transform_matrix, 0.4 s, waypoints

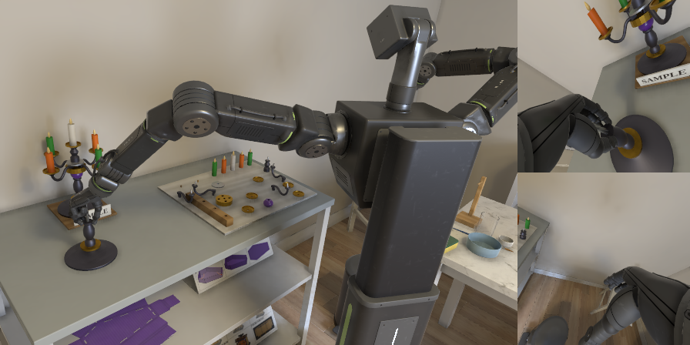R 483 -300 1184, 0 0 -100, 100 0 0, 81, tips 13 -10 103, 18 89 104, 3 90 105, -11 90 102, -24 88 86. L 198 772 934, -1 0 -100, -32 -95 1, 17, tips 15 -24 104, 21 -54 105, 4 -54 105, -8 -34 50, -18 -34 46. Base. Camera -803 594 1543, 87 -25 -42, -24 -97 9
right matrix: 0.000 1.000 -0.002 0.483 1.000 0.000 -0.001 -0.300 -0.001 -0.002 -1.000 1.184; gripper: 0.081; thumb: 0.013 -0.010 0.103; index: 0.018 0.089 0.104; middle: 0.003 0.090 0.105; ring: -0.011 0.090 0.102; little: -0.024 0.088 0.086
left matrix: 0.948 -0.320 -0.009 0.198 -0.320 -0.948 -0.003 0.772 -0.008 0.006 -1.000 0.934; gripper: 0.017; thumb: 0.015 -0.024 0.104; index: 0.021 -0.054 0.105; middle: 0.004 -0.054 0.105; ring: -0.008 -0.034 0.050; little: -0.018 -0.034 0.046
base: 0.000 0.000 0.000

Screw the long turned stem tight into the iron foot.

right matrix: 0.000 1.000 -0.002 0.482 1.000 0.000 -0.001 -0.300 -0.001 -0.002 -1.000 1.184
left matrix: 0.915 -0.404 -0.001 0.197 -0.404 -0.915 -0.001 0.772 -0.001 0.001 -1.000 0.934; gripper: 0.002; thumb: 0.014 -0.050 0.094; index: 0.018 -0.040 0.100; middle: 0.005 -0.041 0.099; ring: -0.008 -0.035 0.048; little: -0.018 -0.035 0.043
